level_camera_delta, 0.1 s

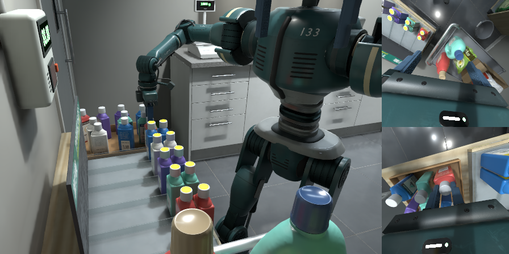R -151 441 1010, 0 100 0, 30 0 -95, 26. L 151 49 423, 0 100 0, 67 0 -74, 110. Base. Camera 529, 1 42 91, 100 -1 0

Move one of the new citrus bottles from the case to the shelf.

R500496500500500500491
